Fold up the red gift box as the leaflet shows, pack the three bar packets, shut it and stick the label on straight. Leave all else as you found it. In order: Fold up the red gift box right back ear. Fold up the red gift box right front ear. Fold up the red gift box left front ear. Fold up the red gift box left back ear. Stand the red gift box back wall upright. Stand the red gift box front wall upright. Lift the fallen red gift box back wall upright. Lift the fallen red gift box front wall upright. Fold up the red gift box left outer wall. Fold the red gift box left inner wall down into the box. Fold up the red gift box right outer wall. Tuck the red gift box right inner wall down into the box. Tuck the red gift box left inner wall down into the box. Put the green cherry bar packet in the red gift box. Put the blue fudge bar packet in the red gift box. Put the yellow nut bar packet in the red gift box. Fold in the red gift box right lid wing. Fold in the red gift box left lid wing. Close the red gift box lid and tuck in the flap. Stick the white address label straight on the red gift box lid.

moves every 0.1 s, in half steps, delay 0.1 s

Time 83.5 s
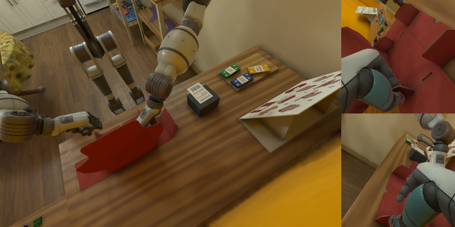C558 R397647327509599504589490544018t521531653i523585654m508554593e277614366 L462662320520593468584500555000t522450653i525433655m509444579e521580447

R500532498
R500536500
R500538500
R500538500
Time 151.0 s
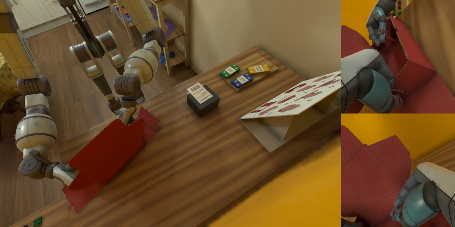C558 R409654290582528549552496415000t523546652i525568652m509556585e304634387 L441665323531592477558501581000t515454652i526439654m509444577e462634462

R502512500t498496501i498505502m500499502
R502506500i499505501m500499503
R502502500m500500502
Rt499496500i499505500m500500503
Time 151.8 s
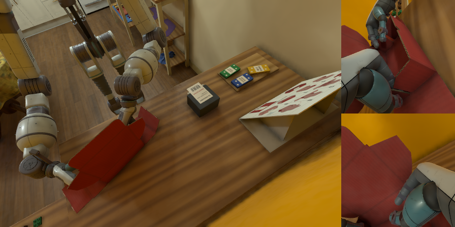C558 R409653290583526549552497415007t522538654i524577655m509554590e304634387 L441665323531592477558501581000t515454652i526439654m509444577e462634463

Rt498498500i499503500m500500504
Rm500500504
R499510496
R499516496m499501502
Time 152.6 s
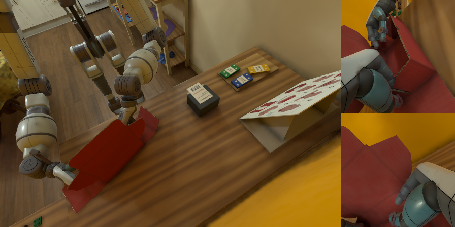C558 R409653290583527549552496415008t523537653i524577655m508555594e305634387 L441665323531592477558501581000t515454652i526439654m509444577e462633462

Rm501500500
Rt496499500i498504500
Rt495499500i497505501
L502526498
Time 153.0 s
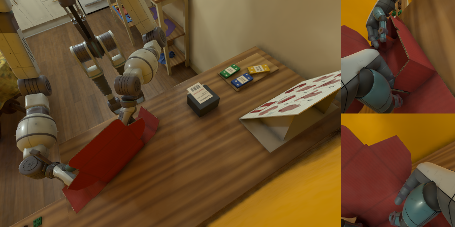C558 R409654289583528549552496415007t523538653i525576654m509555593e305634387 L441665323531592477558501581000t515454652i526439654m509444577e462633462

Rm499499500 L502518498
Rt495499500i496505500 L502508498
Ri496506500 L499508496
R498522498 L496508493
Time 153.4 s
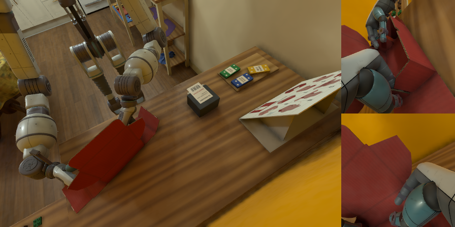C558 R410654289583528549552495415007t521537653i524576655m508554593e305634387 L441665323531592477558500581000t516453652i526438654m509444578e462634462

Ri496508501 L496508491
Ri496508501 L493508489t507471489i505525488
Lt502490497i501509497
Ri496508501 Lt499500500i500499500
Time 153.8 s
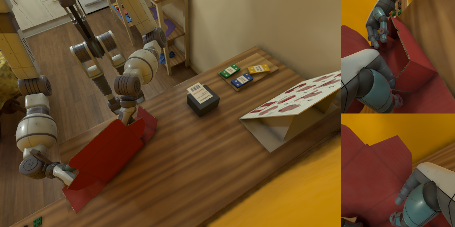C558 R410654289583528549552495415008t521537653i523578655m508554593e305634387 L440664322531592477558501581000t516454653i525438654m509444578e462634462

Rm501500501
Lt500499499
Rt497499499 Lt501499499i500499499
Lt501501499i500497499
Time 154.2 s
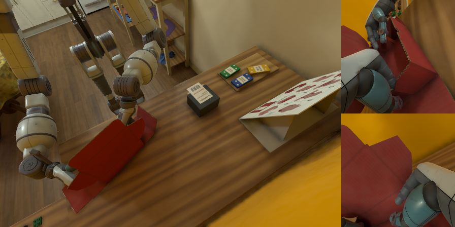C558 R410653289583528549552495415008t521537653i523579655m509554593e305634387 L440665322530593478559500581000t515457653i525436654m509444578e461633461

Lt503505500i499490500m500500503
Rt498499500 Lt505509500i498486501m500500507
Rm499500501 Lt506511500i498485501m500501513
Lt503510501i498487501m500501510
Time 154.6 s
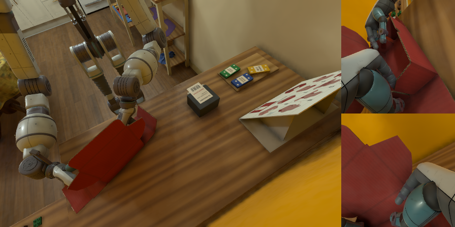C558 R410653289583528549552495415008t521538653i523579655m509554593e305634387 L440664322530593478559500581008t519463653i524425654m509444581e462633461

Li498491501m500500509
Ri496507500 Lt500502500i499495500m499500511
Rt497498501 Lm499499509
Lm500500503
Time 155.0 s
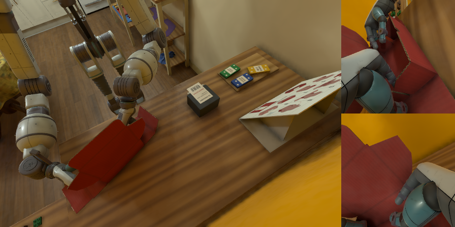C558 R410653289583528549552495415008t521537653i523578655m508554593e305634387 L440665322530593478559500581020t521470653i522414655m508445596e461633461

Ri496508500 L502506498500500500500
L500502498m500501499
L497488503m500501499
Rt497500499i496509501 L495472505m500501498
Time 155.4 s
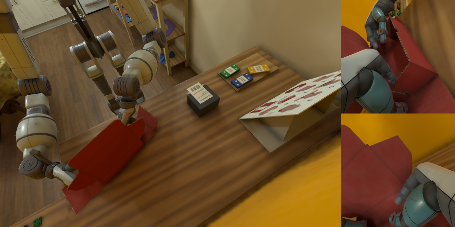C558 R410653289583528549552495415009t521536654i523578654m508554593e305634387 L440664322531593478559500581021t521470653i522414654m508445597e462633461

Rt498501499m500501500 L493462508m500501498
Ri496509501 L492462508m500500497e496502501
L495476505
Rm501500501
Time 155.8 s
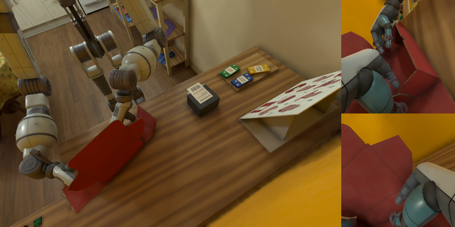C558 R410653289583528549552495415008t522538653i523579654m508555592e305634387 L438657324530592477559501581020t521470653i522414654m508446594e462633461

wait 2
Ri496508501m500499501 L499504496
hold
Rt497498500
Rm499499501 L497502497
hold
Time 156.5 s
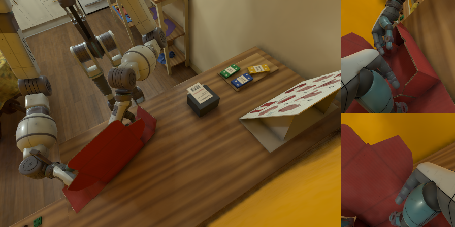C558 R409653289583528549552495415009t522538653i523580655m509554593e305634387 L438656325531593478559500581020t521470653i522414654m508445593e461633461

hold
hold
L501490496
Ri497506501 L501474496
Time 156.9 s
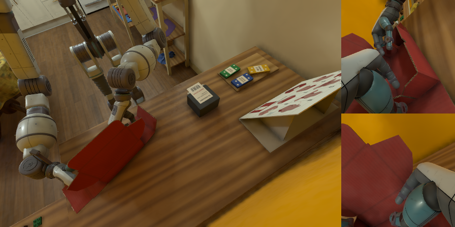C558 R410653289583528549552495415009t521537653i523580655m508554593e305634387 L437656325531593478559500581020t521470653i522414654m508445593e461634461

L501462496
Rm500501500 L502460500500500502500t500503500i499497500
L512442510496498511500t500507500i499494500
L524426523490498521500t500510500i499491500
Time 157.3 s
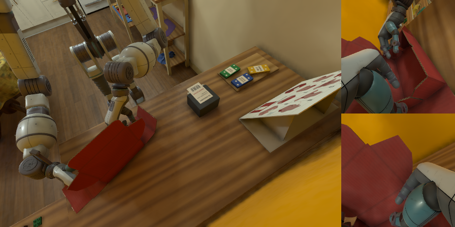C558 R410653289583528549552495415009t521537653i523580655m508554593e305634387 L438647325530593477559501581023t521472653i522412654m508445593e463633459

Ri497505500 L539440538483496533500t500511500i499489500
L550470548477494542500t501511500i500489500e514504608
L555490555474494549500t501511500i500489500e506502628
L555492555474494549500t500509500i500491500
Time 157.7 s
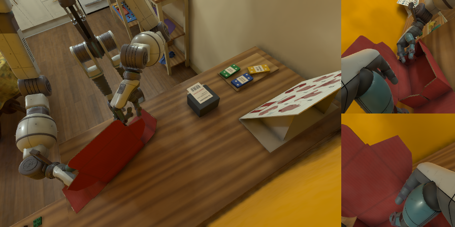C558 R410653289583528549552495415009t521537653i523579655m508555592e305634387 L444636333508593465553525581042t521485653i521399655m508445593e467632471

Rm500500502 L555496553474494547500
L551508552471494545500
L543530546466496542500e475492606
L537554537463496535500e425514578
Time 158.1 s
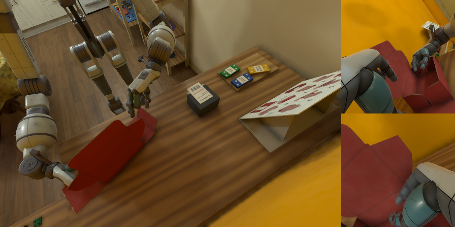C558 R409653289583528549552495415009t521537653i523579655m508554593e305634387 L453635344482583448537555575053t521492653i521392655m508445593e469630496

Rm501500501 L524576523463498527500e390532541
L511588512464498520500
Ri497505500 L499582496472498512500
Rm500500501 L488570482485498507500
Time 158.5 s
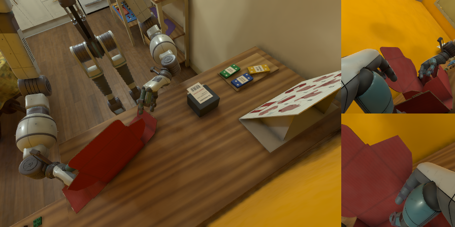C558 R410653289583528549552495415009t521537653i523579655m509554593e305634387 L457648348469563429525578557053t521492653i521392655m508445593e451635506

L481546469495498503500
L474532465
Rm499500501 L471518463
L472510465
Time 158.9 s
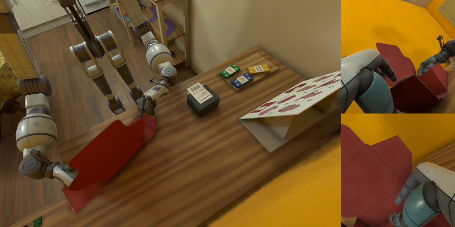C558 R410653289583528549552495415009t521537653i523578655m509554593e305634387 L452656343468558425523581554053t521492653i521392655m508446593e440638500

L480506476
Rt496499500
L499504494500500500500
Lt501500501
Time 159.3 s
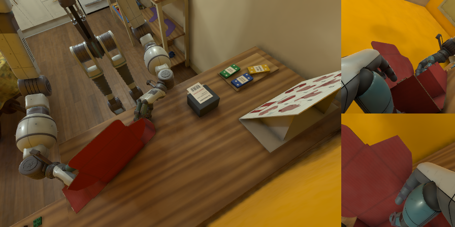C558 R410653289583528549552495415009t521537653i523578655m508554593e305634387 L449656340468559426523581554054t521492653i521392655m508445593e438639496

Rm500501502
Rt497500499i496506501
L504502501
L517500513
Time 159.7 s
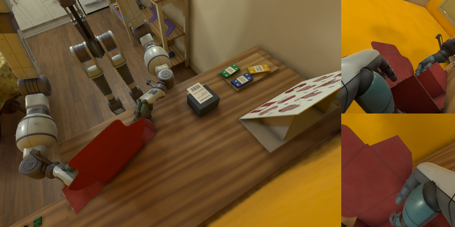C558 R410653289583528549552495415009t521538653i523579655m509554593e305634387 L449656340468559426523581554054t521493653i521392655m508445593e438639496

L528498524
L534492531502502500500
L532480532506502499500
Rm500500501 L530458524509500496500e558478538
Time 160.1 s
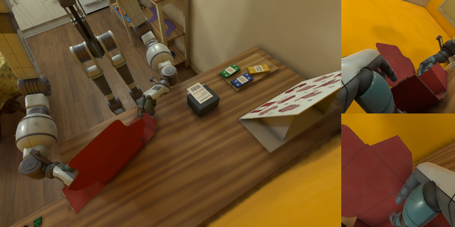C558 R409653289583528549552495415008t521538653i523580655m509554593e305634387 L454655346468559426524581554054t522492654i521392655m508445593e440638500

Ri497505500 L520452516511500495500e561476536
L512468506507500496500
Rt497498501i497505500
Ri497505500
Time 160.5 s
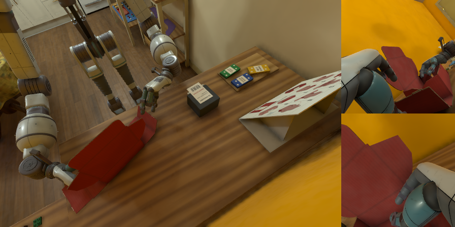C558 R410653289583528549552495415008t521538653i523579655m509554593e305634387 L458647349470564430526577559054t522492654i521392655m508445593e450634506

hold
hold
hold
Rt497500499
L503502495
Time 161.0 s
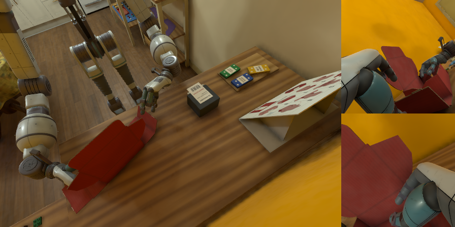C558 R410653289583528549552495415009t521536654i523578655m509554593e305634387 L458647349470564429526577559054t522492654i521392655m508445593e450634506

hold
hold
Ri496506501m499501501
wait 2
Rm500500501 Lt500502500i501498501m500500503
Lt500507500i503491501m499498520
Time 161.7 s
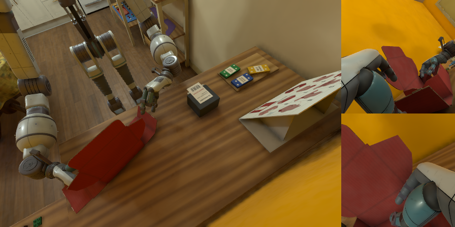C558 R410653289583528549552495415009t521538653i523579655m508555593e305634387 L458647349470564429526577559054t522492654i521391655m508446593e450634506

Ri497505500 Lt500515500i506485500m498475547
Lt500518498i507487499m498446553
Lt500513498i506488498m499436538
Rt497498500m501500501 Lt500507498m499450513
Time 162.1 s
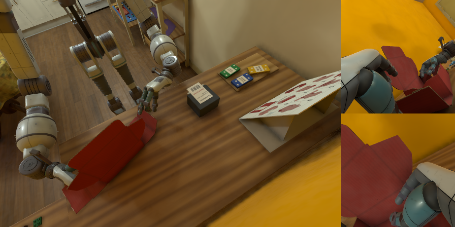C558 R410653289583528549552495415008t521538653i523579655m508554593e305634387 L458647349470564429526577559097t521509653i528376655m506409649e450634506

Lm500474501
Lm500489499
hold
hold
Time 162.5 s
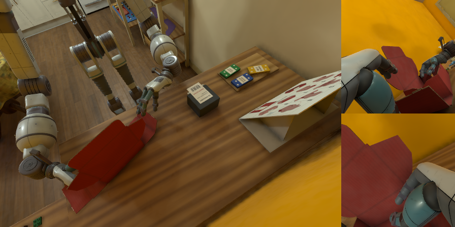C558 R410653289583528549552495415008t521537653i523578655m508554593e305634387 L458647349470564429526577559119t521514652i530370653m506370654e450634506

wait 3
Ri496506500m499500502
hold
L499506494t500492502i500503501m500503500
Ri496507500m500500501 L498514490502500500500t500488502i500506501m500506500
L495522487t500486501i500509501m500509500
Rt498498501i497507501 L495524485502500500500t500488500i500510500m500510500
Rt500504499i500499500m500500499 L493524485t500497500i500510500m500511500
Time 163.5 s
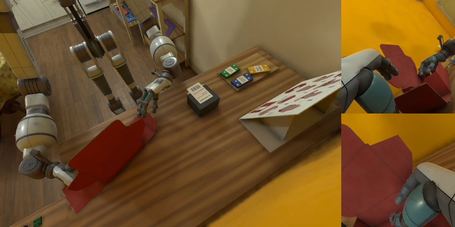C558 R410653289583528549552495415008t521537653i523578654m508554593e305634387 L457650348470565430526576559102t522500653i530378655m506378654e450635505

Rt501511497i501492498m500499496 L493522485502500500500t500497500i500504500m500505500
Rt500513496i501489497 L490520484t500498500i500505500m500505500
Rt499506499i500495499m500500496 L490516482502500500500t500496500i500501500m500501500
Rt498500500i499500500m500500496 L488516482t500486500i500509501m500504500
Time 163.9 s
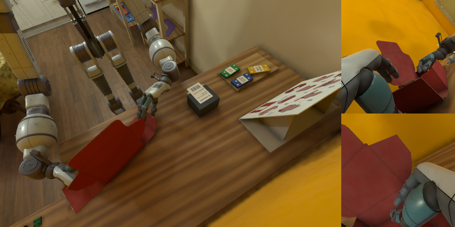C558 R410654289583528549552495415000t524546651i525570652m508553590e305634387 L456653345470565430526576560089t522496653i530387655m506386654e448636503

Rt497496501i498503501m500500496 L488516482t500499500i500502500m500502500
Rt497496501i498504501m500500496 L485514481t500495500i500504500m500503500
Rt497496501i498505501m500500496 L485512481t500506500i500498499m500501500
Rt498496501m500501498 L485510481
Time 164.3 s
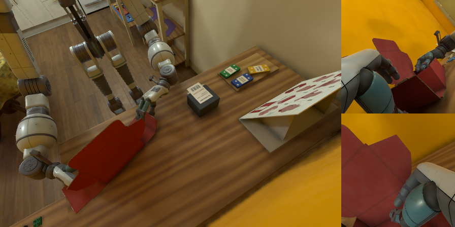C558 R410654289583528549552496415000t524543652i525571653m508554585e305634387 L453656342470565431526576560079t522490654i530391655m506389654e447637500

Ri499505501m500500501 L483508479
Ri499505501m500500503 L483504477
Rt497497500m500499504 L483498479
Ri498505501 L486494483
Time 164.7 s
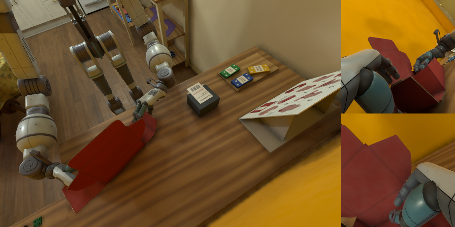C558 R409654289583528549552496415002t524541653i525572653m509555585e305634387 L450657338470565431526576560084t521494654i530389654m506389654e445638497

Rm500500503 L488490484
Rm500500503 L490486484t500501500
Ri498505501 L490484484500502500500
Rm500500503 L490484482500506500500
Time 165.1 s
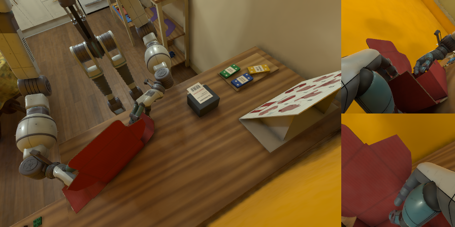C558 R410654289583528549552496415003t524540653i525573654m509554588e305634387 L447654336470565431526576560085t521495654i530389654m506389654e445638495

L489480478500510500500
L492476475500512500500
L492474473498514502500t500499499
L493480477498512502500
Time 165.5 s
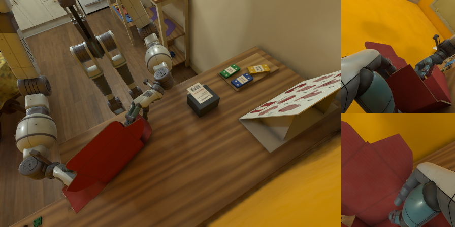C558 R409654289583528549552496415003t524540653i525574654m509554590e305634387 L445649332465565432530576558086t521496653i530389654m506389654e449638491

L497490486
L501498494
Lt500498500
Lt500498501
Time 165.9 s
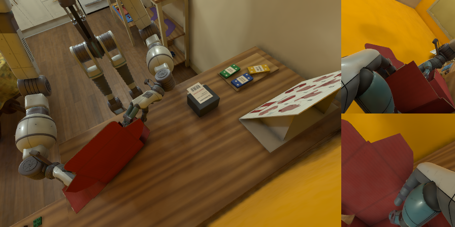C558 R409654289583528549552496415003t524540653i525574654m509554590e305634387 L444647330462564434532577556086t521496653i530389654m506389654e452637487

L499502496
R500522502 L493498489498504500500
L487494480497508503500
R501524504 L485490471497512503500t500498500
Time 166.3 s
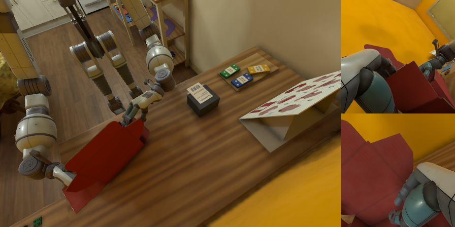C558 R409654289583528549552496415003t524540653i525574654m509554590e305634387 L443646329461564433533577555086t521496653i530389654m506389654e452637486

R501526504 L486492466497514503500t500497500
L488492466497514503500
L489492468497512503500
L493494477498508502500
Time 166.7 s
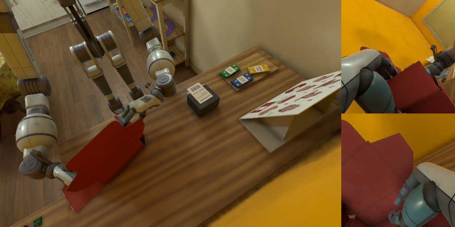C558 R410654289583528549552496415003t525540653i525574654m509554590e305634387 L440644324454561436536579549086t522495653i530389654m506389654e453637478

hold
Lt498496500
hold
hold
hold
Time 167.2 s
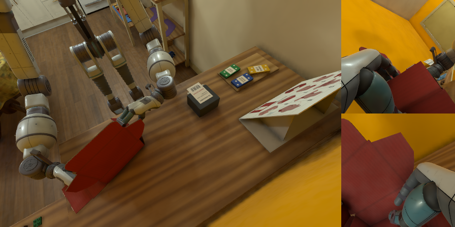C558 R410654289582528549552496415004t525540653i525574654m509554590e305634387 L440643322451560437536580548085t522495653i530389654m506389654e454637474

L500500492t498499500i500498500m500498500
L498496490t498498500i500499500m500499500
L497494488t498501501i500496500m500495500
L497492488t498498501i500499500m500499500
L498494490t498501501i500496500m500496500
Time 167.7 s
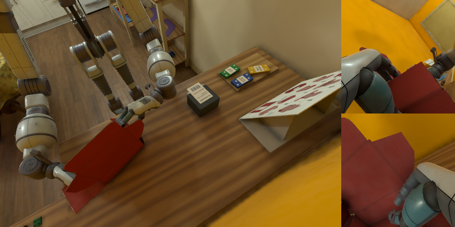C558 R410654289582528549552496415004t525540653i525574654m509554590e305634387 L439642321451561437536580548090t521498653i530388654m506388654e454637474

L496494491498500500500i500498500m500498500
L496494493t499503500i500495500m500495500
L499494494497500503500t499500500i500497500m500497500
L503496495493500506500t500503500i500495500m500495500
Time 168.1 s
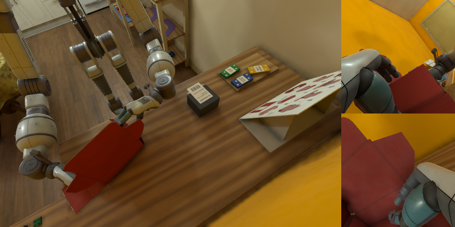C558 R410654289582528549552496415004t525540653i525575654m509554590e305634386 L439640321451560437537580548099t520503653i530384654m506384655e455637473

L504498499488500509500
L505496503486500511500
L505498505486500511500
hold
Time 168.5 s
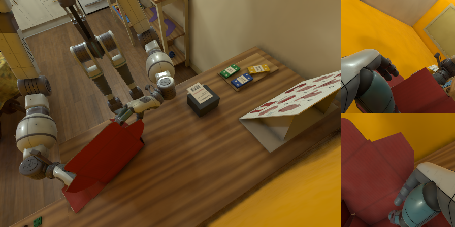C558 R410654289582528549552496415004t525540653i525574654m509554590e305634387 L439638321449553433532585542109t520508653i530379654m506379655e450638473

L502502498497500503500t501497501
L501502496t501496501
hold
Lt501496501
L500504498497488503500t501499500i499501500e488504521
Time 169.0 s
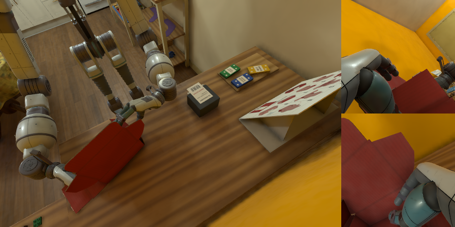C558 R410654289582528549552496415004t525540653i525574654m509554590e305634387 L440638322447549431530587539108t521507653i530379654m506379655e448639472

L501506506490470508500t500493501i499505501m500502500e462510551
L503510512486462509500e442514560
L503508512484470510500i500504501m500503500e439512540
L503508505485484507500t501495501i500503500e457508518
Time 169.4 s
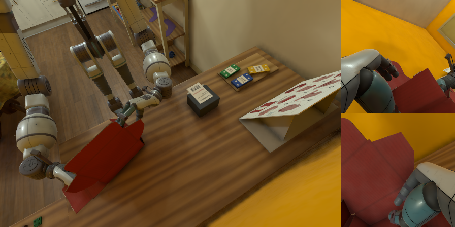C558 R410654289582529549552496415004t525540653i525574654m509554590e305634387 L441638323457543421521590538102t520504654i529382655m506380654e442640480

L505508503487494507500t501495501i500503500m500502500e474504504
L504510501t502494501i500503500m500502500e492502502
L504510499t501493501i500503500m500502500e505498503
L502510498498500500500t501493500i500503500m500503500e515496505
